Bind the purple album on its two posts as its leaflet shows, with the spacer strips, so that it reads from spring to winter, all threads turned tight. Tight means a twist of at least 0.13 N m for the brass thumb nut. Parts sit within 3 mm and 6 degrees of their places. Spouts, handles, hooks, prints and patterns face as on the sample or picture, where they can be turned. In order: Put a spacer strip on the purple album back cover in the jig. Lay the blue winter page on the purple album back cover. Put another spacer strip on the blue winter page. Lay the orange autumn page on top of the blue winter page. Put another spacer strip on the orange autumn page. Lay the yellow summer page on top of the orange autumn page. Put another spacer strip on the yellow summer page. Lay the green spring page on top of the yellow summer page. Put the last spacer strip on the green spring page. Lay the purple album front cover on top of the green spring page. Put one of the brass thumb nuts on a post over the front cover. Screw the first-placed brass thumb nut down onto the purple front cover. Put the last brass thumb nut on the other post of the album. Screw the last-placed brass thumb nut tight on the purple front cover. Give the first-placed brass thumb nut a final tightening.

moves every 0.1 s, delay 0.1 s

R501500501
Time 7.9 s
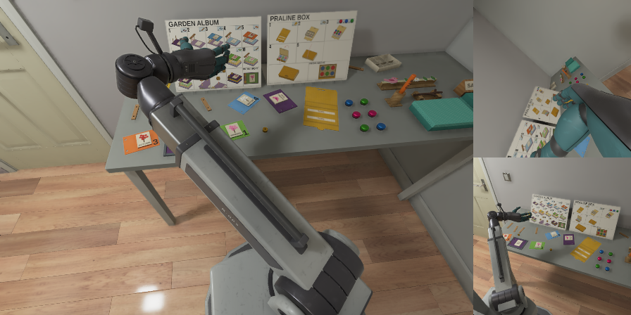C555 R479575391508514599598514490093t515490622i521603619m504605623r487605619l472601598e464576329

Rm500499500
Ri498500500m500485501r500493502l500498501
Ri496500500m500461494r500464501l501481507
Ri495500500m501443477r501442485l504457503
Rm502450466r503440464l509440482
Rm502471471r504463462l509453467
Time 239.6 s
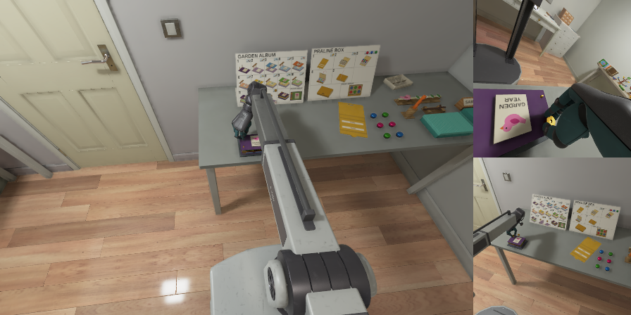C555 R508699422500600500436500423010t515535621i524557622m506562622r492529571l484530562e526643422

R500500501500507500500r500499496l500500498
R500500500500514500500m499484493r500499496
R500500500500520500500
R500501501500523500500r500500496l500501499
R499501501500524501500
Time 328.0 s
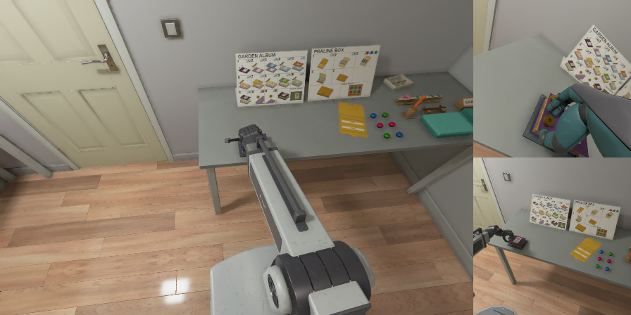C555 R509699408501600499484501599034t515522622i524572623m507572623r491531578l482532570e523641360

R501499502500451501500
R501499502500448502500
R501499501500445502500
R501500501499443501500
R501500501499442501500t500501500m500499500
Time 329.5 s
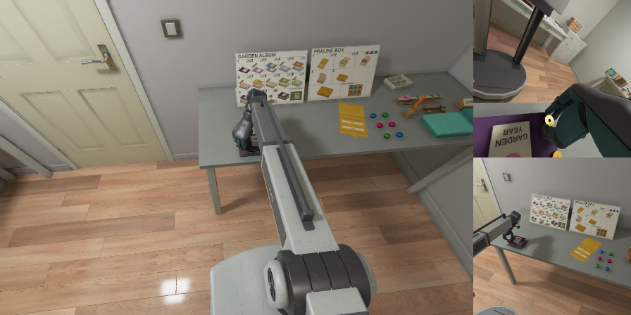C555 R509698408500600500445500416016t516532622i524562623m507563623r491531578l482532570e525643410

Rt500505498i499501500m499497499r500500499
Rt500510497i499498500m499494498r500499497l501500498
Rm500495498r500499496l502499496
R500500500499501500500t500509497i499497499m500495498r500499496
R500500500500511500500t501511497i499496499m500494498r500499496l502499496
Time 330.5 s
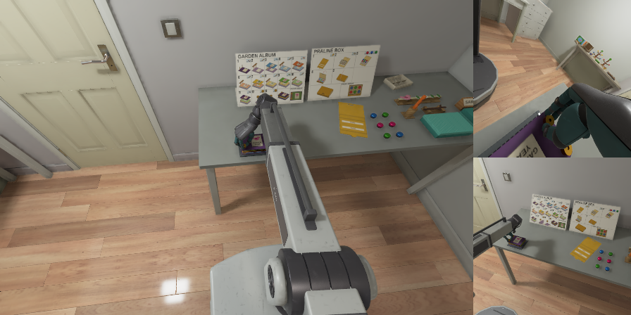C555 R509699408501600499404500472013t515533622i524560622m506562623r492529570l484530560e536643396

R501500501501558501500r500499496l500501498
R501500501501558500500r500500496
R501500501501558500500
R500500501501557500500
R500500501501554500500t501514495i498493498r500500497l500500499
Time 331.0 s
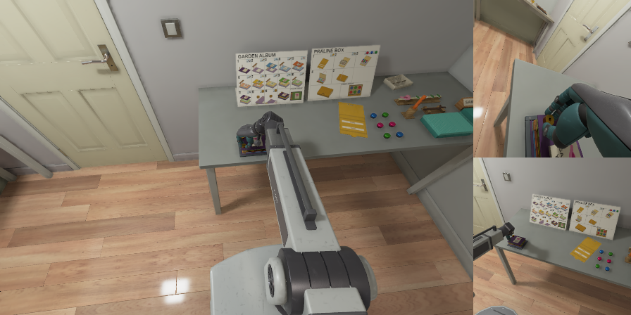C555 R509699408500600499427501568012t515534621i524561622m506562623r492528566l483531558e534642370

R501500501501551500500
R501500501501548500500
R500500501501546500500
R500500501500546500500
R500500501500550500500
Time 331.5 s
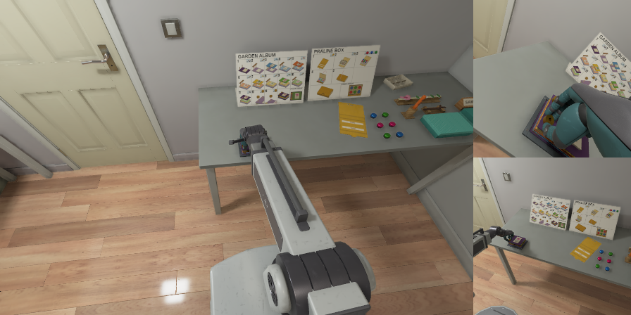C555 R509699408499600499503501600012t515534621i523561622m506562622r492528564l483531556e518641358

R501500502500555499500
R501500502500557499500
R501500501500558499500
R502500501499558500500
R502500501499558500500
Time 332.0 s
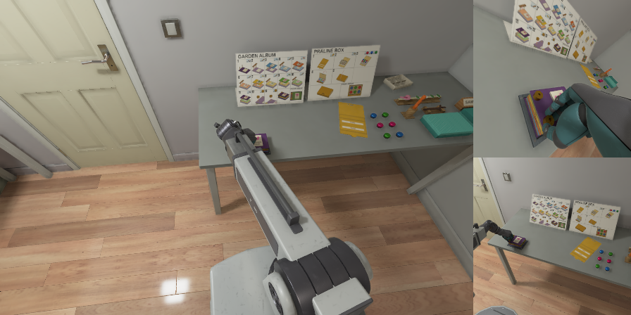C555 R509699409499600501586500551012t515533622i523560622m506561622r492528564l483531556e497642369

R502500500499558500500
R502500500498558500500
R502500500498558500500
R502500500498557501500
R501499500498548501500
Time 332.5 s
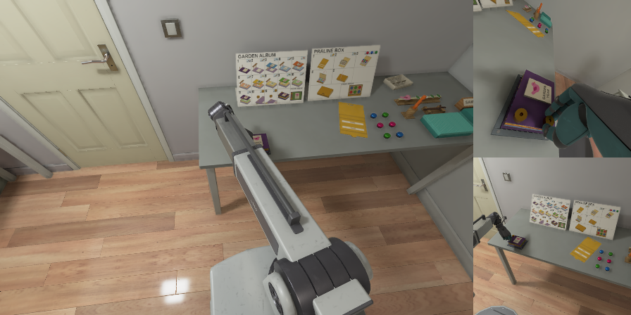C555 R510699408500600501584501446012t514533622i523560622m506561622r492528564l483531556e492643395

R501499500498535501500t502513496i499496499m500494498
R501500500498520501500t501505499i500498500m500498500
Rt500499500i500501500m500500499r500500501
Rm500500499r500500501
Rt501499500m500501500r500500499
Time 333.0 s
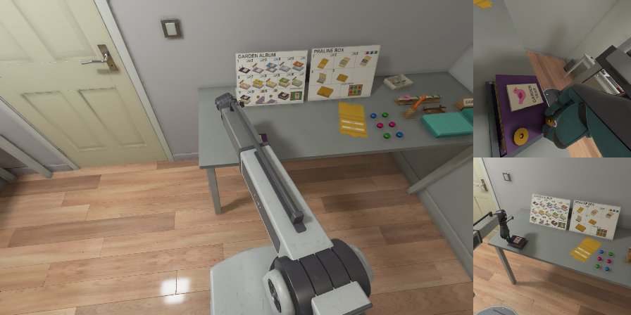C555 R509699408500600500568500427015t514531622i523561622m506563622r492528565l483531556e496643404

Ri500501500m500501500r500500499
R501500501500500500500t501498500i500503500m500503500
Rt501492499i500508500m500506500r500500503l500500502
Rt501490499i500510500m500508500r499501506l500500509
Rt500493500i500507501l500500506
Rt500498501r499503506l499501509
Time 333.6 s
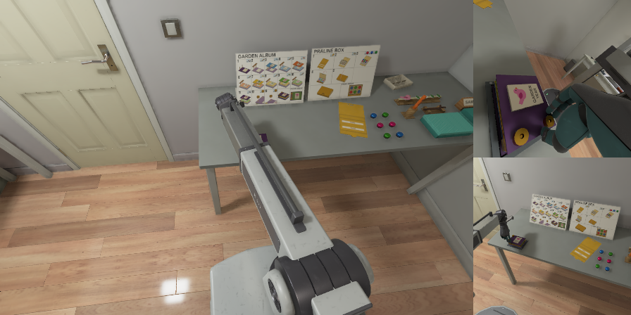C555 R509699408500600500569500427032t515523621i523570622m506570623r492529570l483530561e496643404

Rr500502506
R500500500500499500500t500501500r500502504l500501505
R500499500500488500500r500501503l501501503
R501499500500474500500l500501502
R501499500500459500500m501500500r500500501l500501502
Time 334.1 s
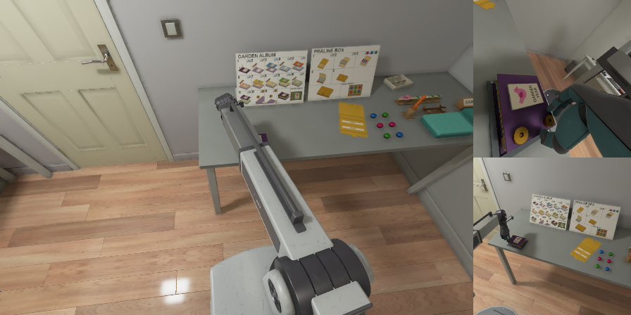C555 R509699408500600500576500435034t515523622i523572623m506572622r491532577l482532569e494643400

R501499501500449500500
R500499501500444500500
R500499500501443500500l500500501
R500500500501443500500
R500500500501443500500
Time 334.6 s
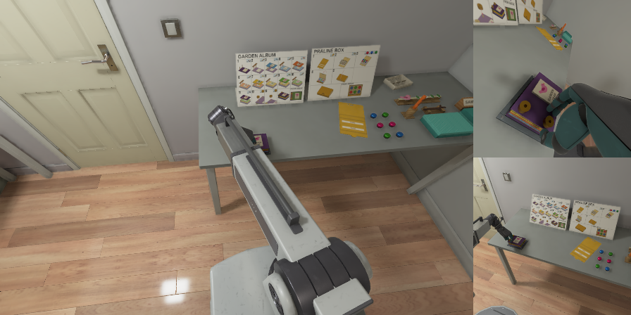C555 R509698409499600499598501522034t515523622i523572623m507572622r491532578l482532570e494642375

R501500500501442500500
R501499500501443500500
R501499500501444500500
R501500500501446501500
R501500500501449501500
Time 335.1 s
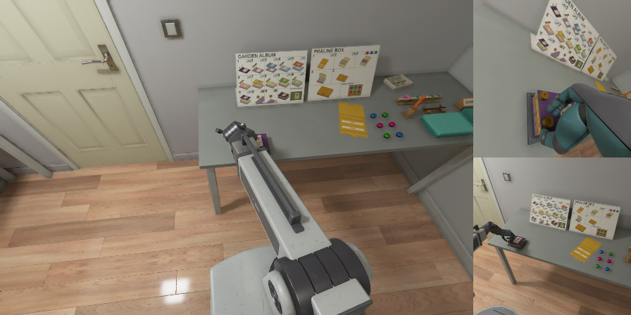C555 R509698408501600498533501594034t515523622i523572623m507572622r491532578l482532570e513641359

R502500501501453501500
R502499502501454501500
R502499502501453501500
R501499502500450501500
R501500501500447502500
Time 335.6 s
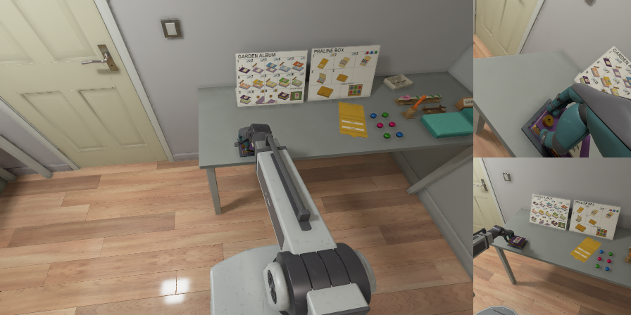C555 R509699408501600500451501587034t515523622i523572623m507572622r491532578l482532570e530641365

R501500501500445502500
R501499501499443501500
R500499501499442501500t500501500i500497500
R500500502499442501500t500505500i500493500m500496500
R501500501499443501500
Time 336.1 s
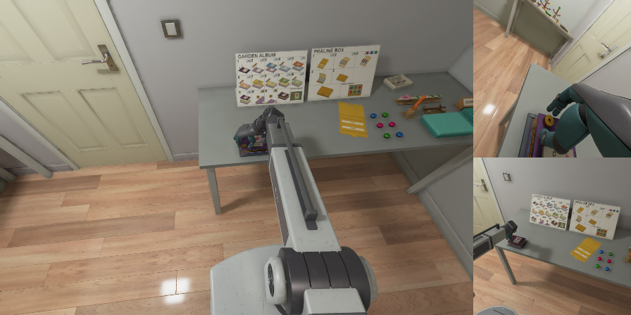C555 R509698408501600501400501495030t515524622i523569623m507571622r492532578l482532570e537642389

R501500501498443500500t500504500i500493499m500496500
R501500501498444500500t500504500i500493499m500496500
R501500502499452500500m500496500
R500500501499464500500t500503500m500496500
R500500501499480500500t499503500i500502500m500496500
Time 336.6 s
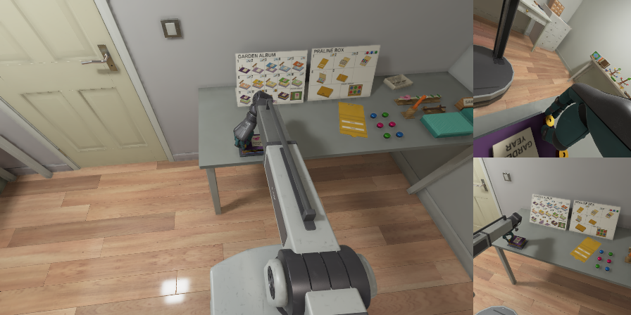C555 R509699408500600501436500424018t516530622i524561623m507565622r492532578l482532570e526643408

Rt499504500m500496500
Rt499499500m500496500
Rt500504499i500498500m499498499
Rt500510496i499494499m499495497r500499496l501500497
Rt500512496l502499496
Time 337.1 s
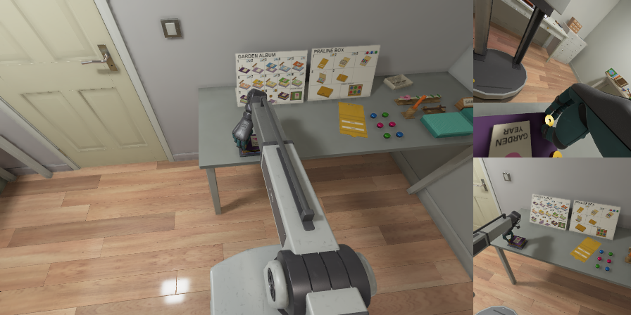C555 R509699408500600500445500417015t516532622i524562623m506562623r492532578l482532570e525643410

Rr500499496
Rm500495498r500499496l502500496
R501500500500502500500r500499496l502500496
R501500500500513500500r500499496l501499496
R501500500500528500500r500499496l501499496
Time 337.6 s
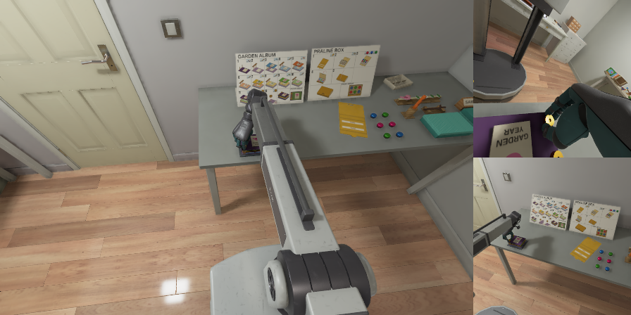C555 R509699408500600500439500421013t515533621i523561623m506562622r492530572l484531563e527643409

R500500500500543500500
R500500500500553500500t501511497i499495499m500493498r500499496l500500497
R500500501500557501500t502513496i499494499r500499496
R500500501501559501500t502515495i499493498m499492497r500499496l500500498
R500501501501559500500r500500496l500501498
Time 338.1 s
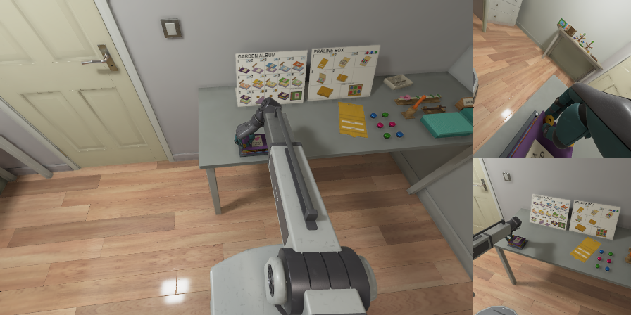C555 R509699408500600499400500499013t515533622i523561622m506562623r492528567l483530558e538642389

R501501500501558500500
R501501501501559500500
R501500501501558500500
R500500501501554500500
R500501501501550500500
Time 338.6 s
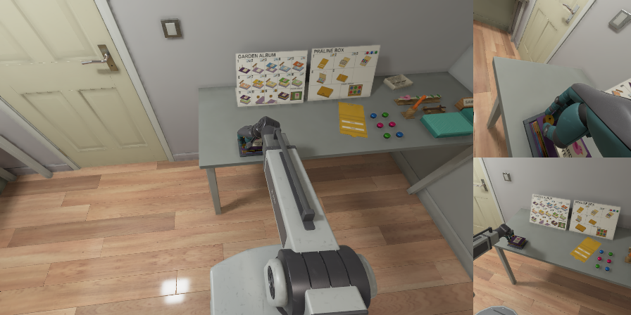C555 R509699408500600498447501585012t515534621i524561622m505562622r492529564l483531556e530641364

R500500501501547500500
R500500501501546500500
R500500502501546500500
R501500502501540500500
R501500502501532499500
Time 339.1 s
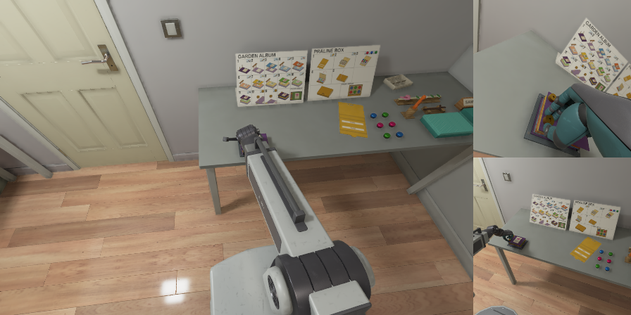C555 R509699408499600500524500597012t513534621i524560622m505561622r492529564l483531556e513642358

R502500502500519499500t505514495r500500498l501500501
hold
R502500501499502500500
hold
hold
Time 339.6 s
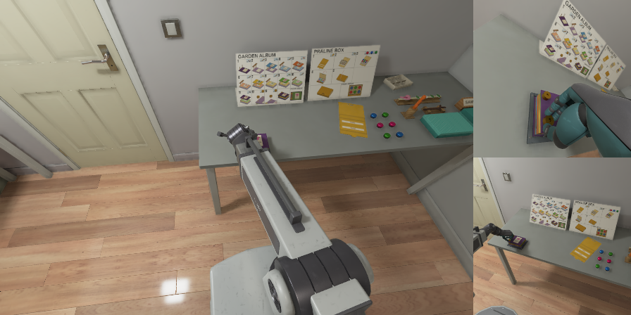C555 R509699409500600500540500592012t514534621i524560622m505561622r492528564l483531556e509642360

R502500501500511500500t505517493i498492498m500492496
R501500501500523500500t506518493i498491498m500491496
R501500501499531500500t505518492
R502500501499533500500
R502500501499530500500t506519492
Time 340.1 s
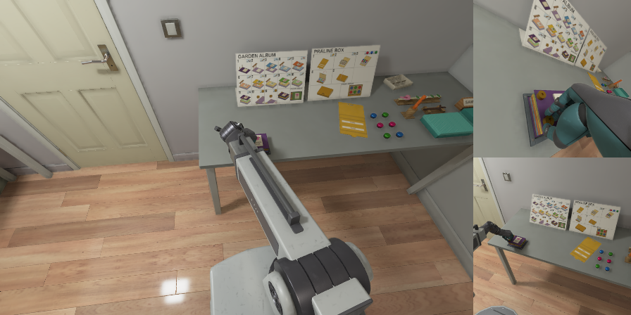C555 R509699409500600500571500570011t514534621i523560622m505561622r492528564l483531556e501642365

R502500501499523500500
R502500500499514500500
hold
R502500500
Rt510520492m500491496
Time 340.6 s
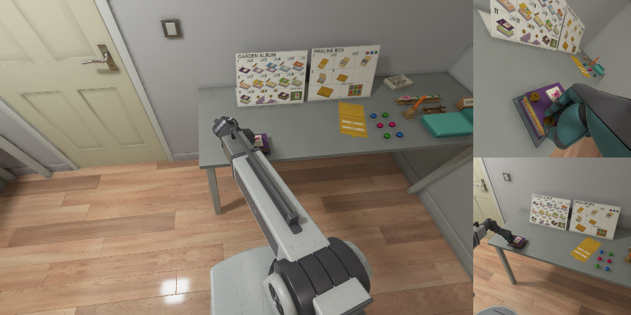C555 R509699409500600500585500553011t512534621i523558622m506561622r492528564l483531556e497642369

R502500500499502500500
R502500500499511500500
R502500500499522500500
R502501500499530501500
R502500500499533501500
R502500500499530500500t511520492m500490496
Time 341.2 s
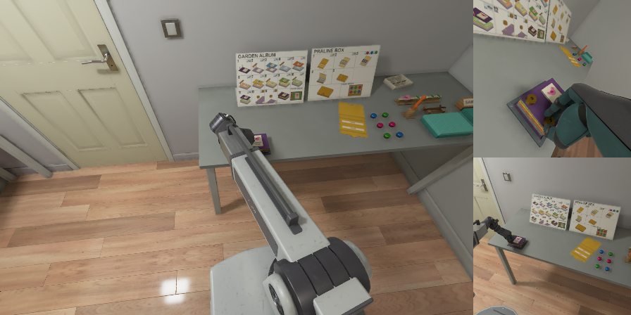C555 R509699409500600500597500524011t513533621i523558622m506561622r492528564l483531556e493642378

R502500500499524500500
R502500499499514500500
hold
hold
hold
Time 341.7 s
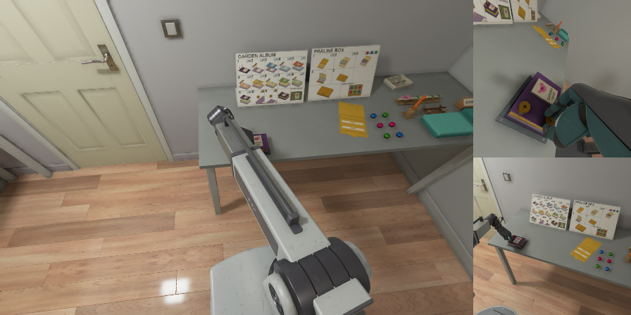C555 R509699408500600500600500496012t514533622i524558622m507561622r492528564l483531556e491643384

R502500500500512500500
R502500500500523500500
R502500500499531501500t511521491
R501500500499533501500
R501500500499530501500
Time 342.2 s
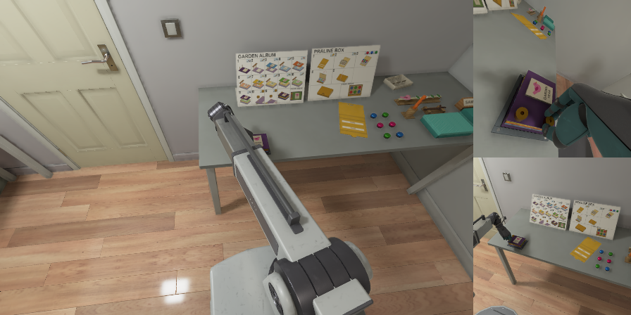C555 R510699409500600500594500465011t518533622i523558622m507561622r492528564l483531556e492643394

R501500500499523501500t501516494i499493498m499488496
R500500500499513500500t493512495m499490496
Rt492510496i499495498m499489496
Rt493511496i499494498m499489496
hold
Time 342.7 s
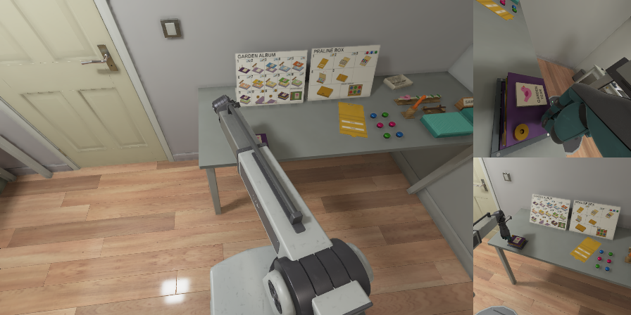C555 R510699409501600500580499440000t525544618i523555621m506560623r492528564l483531556e493643400

Rt495510496
R498501499500497501500t494502499i499498499m500495497r499500502l501500503
R498501499500495501500t491488503i500508501m501505499r499501506l500500505
R498500500500494501500t490478504i501515501m501512500r499502512l499501512
R498500500500491501500t489475505i501514502m501513501l500501508
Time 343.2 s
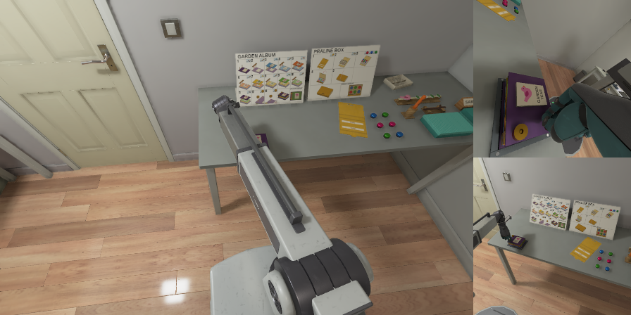C555 R510699408501600500582500443001t525545617i523560622m506561622r492529569l483531560e493643399

R498500500500481501500t488473505i500509501r500502506l500500504
R499501500499469500500t489480502i500504500m500503500r500501503l500501502
R500499500500456500500t498496500l499501505
R500499500500446500500t502504500
R500500500500441500500
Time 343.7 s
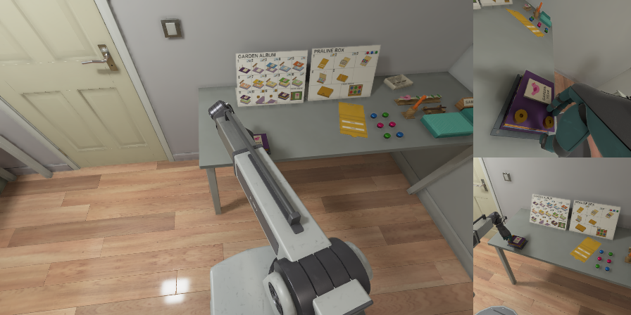C555 R510698409500600499600500501038t513519622i524572623m506572623r491531578l482532570e492642383

R500500500501440500500
R500500500501440500500
R500499500501440500500
R500500500501440500500
R501500500501441501500
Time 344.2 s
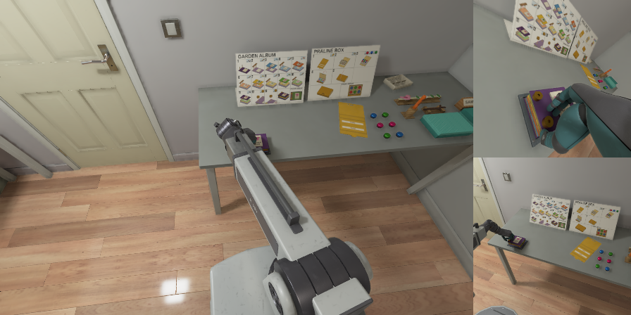C555 R509698409500600499557501582035t515522622i524572623m506572623r491531578l481532571e507641361

R501499500501445501500
R502499501501451501500
R502499501501454500500
R502499502501454501500
R501499502501452501500
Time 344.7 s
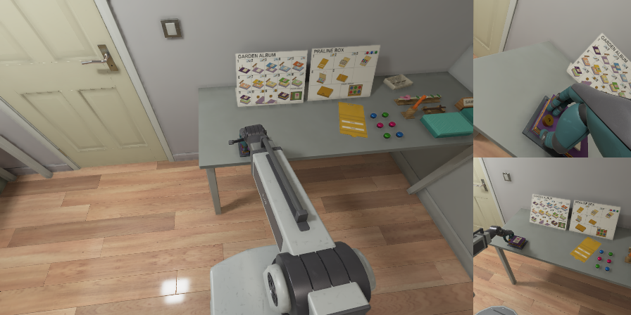C555 R509699408501600499471502596035t515522622i524572623m506572623r491531578l481532571e526641361

R501500502501448501500
R501500501500443501500
R501499501500441501500
R501499501500440501500
R501500501499440501500
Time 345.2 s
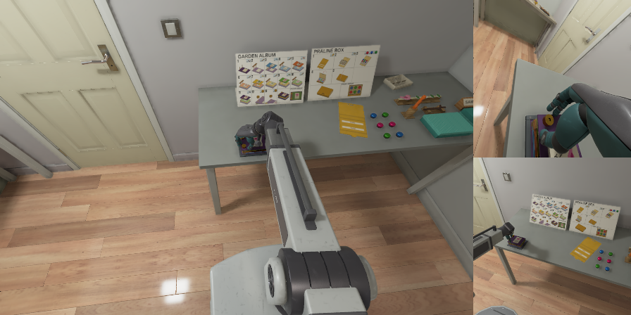C555 R509698408501600500405501530035t515522622i524572623m506572623r491531578l481532571e538642382

R501500502499440501500
R501500502499441500500
R500499501499442500500
R500500501499451500500
R500500501499463500500t500502499m500499500
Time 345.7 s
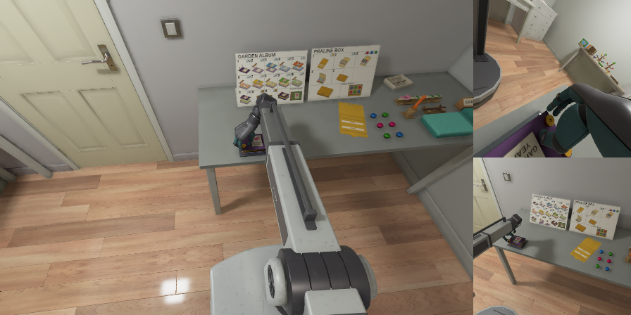C555 R509698408500600501425501433035t515523622i524572623m506572623r491531578l481532571e529643406

R501501501499479500500t500506499i500496500m500496500
R500501501499492500500t500505500
Rt500504500i500496500m500496500
Rt500504500i500496500m500496500
Rt500504500i500496500m500496500
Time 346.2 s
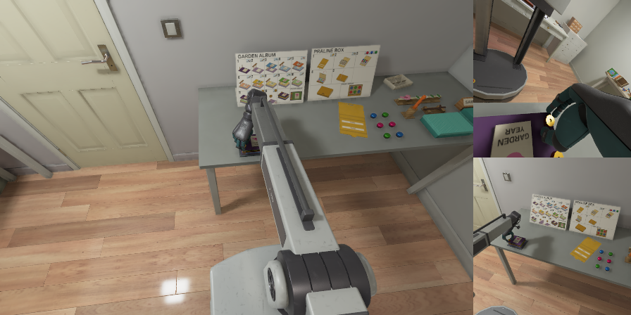C555 R509699408500600500445500417025t515527622i524568623m506567623r491531578l481532571e525643410

Rt500504500i500496500m500496500
Rt500504500i500496500m500496500
Rt500505500i500496500m500495500
Rt500505500i500496499m500501500
Rt500505500i500496499
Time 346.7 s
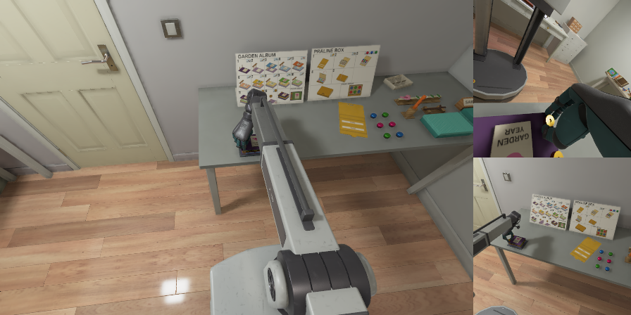C555 R509698408500600500445500417015t515532623i524561623m506564623r491531578l481532571e525643410

Rt500501499i500501500m500498499
Rt501511495i499496499m500492497r500500498l501500499
Rt503522490i498490497m499487495r500499496l502499496
Rt504529486i497485495m499484493
Rt503527487i498486496r500499496l502499496
Rt503524489i498488497m500486494r500499496l502499496
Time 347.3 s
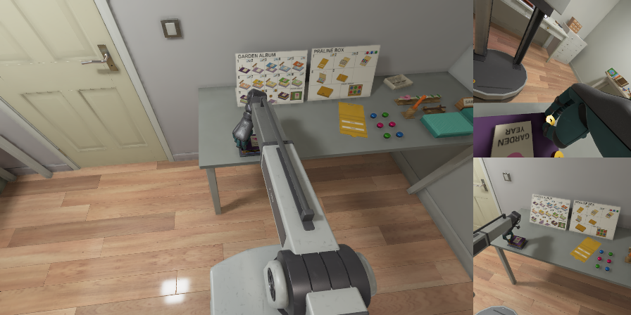C555 R509699408500600500445500417011t516535621i523559622m506562623r492530575l483531566e525643410

Rt501518493i499492498m500489496r500499496l501499496
Rr500499496l501499496
R500501501500502500500r500499496l501500496
R500501501500505500500r500499496
R501501501500511500500t502521491i498492498m499488495r500499496l500500498
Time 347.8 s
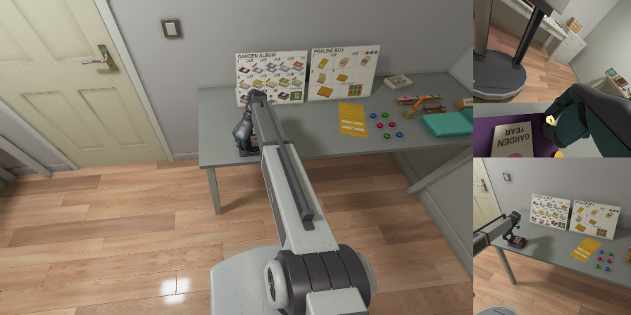C555 R509699408500600500442500418011t515534622i524559622m506562623r492529569l484530560e526643409

R501501501500518500500t502524489i498490497m499487494r500499496l500500498
R500501501500522500500t504526488i498489497m499485493r500500496
R500501501500524500500t505527487i498488496m500483492l500501499
R500501501500523500500r500500497
R500501501500521500500t507527487i497490497r500500497
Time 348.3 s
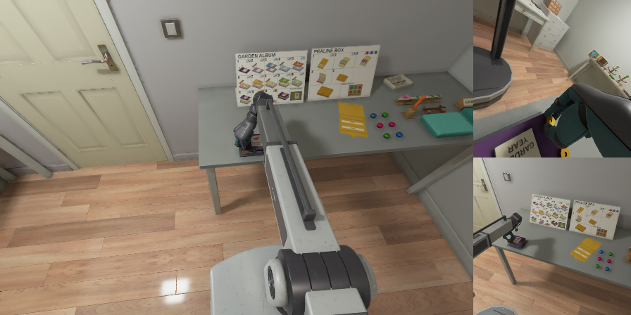C555 R509699408500600499419500442010t512535621i524557622m506563623r492528566l483531557e532643403

R500501501501520500500
R500501502501520501500
R500501502500520501500t511527487m498481491r500501498
R500501502500519500500
R500501502500513500500
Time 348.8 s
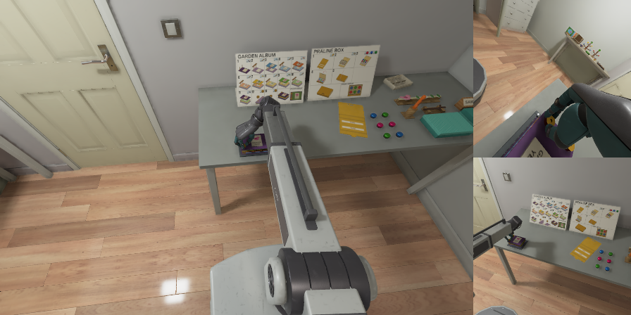C555 R509699408499600499404499473010t509535621i523556622m509564623r492529564l483531557e537643395

Rt514527486i498492497
Rm495480490
hold
Rt514527487i498491497m496479490
Ri497489496m499481491
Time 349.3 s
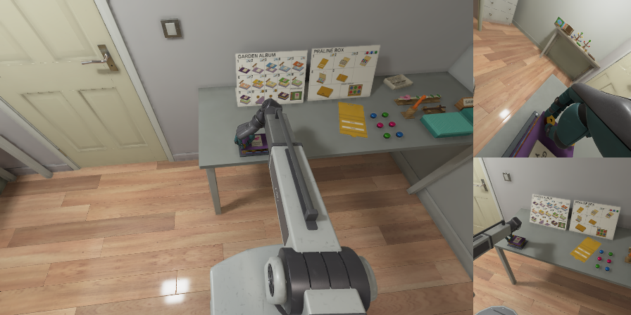C555 R509699408499600499402499481010t512536621i524558622m505563623r492529564l483531557e537643394

R500500501
Rm500483492
hold
hold
R500500501500498500500t509522490i498490497m499486494
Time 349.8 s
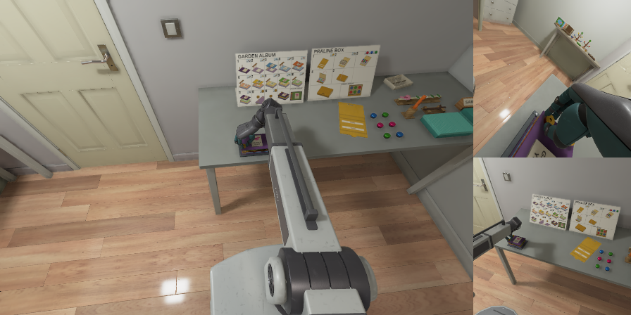C555 R509699408499600499402499481010t514535621i523559622m506562623r492529564l483531557e537643394

R500500501500496500500t504509497i499496499m500495498r500500499
R500499501500495500500t499500500i500501500m501500500r499500500l499500500
R500499501500494500500t499499500m501501500r499500500l500500499
R500499500500493500500m501501500r500500499l501500500
R501499500500493500500t500500499i500501500r501500500l501500500
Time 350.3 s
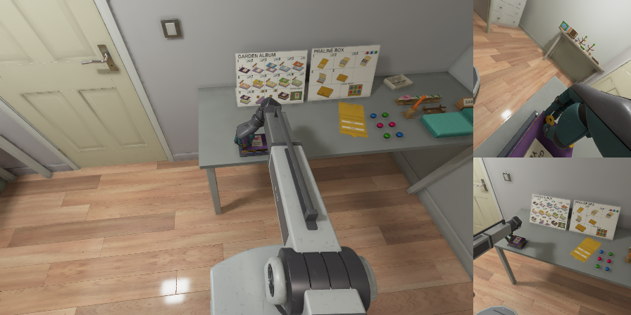C555 R509699408500600499404499472014t513533622i524561622m506564623r492529564l482531556e536643396

Rt500498500i500502500m500502500
R501500501500498500500t501493499i500508500m500506499r500500503l500500503
Rt501490500i500511500m500510499r499501507l500500505
Rt501492501m500507500r499501505l500500509
Rt501496501i500504500m500502500l500500505
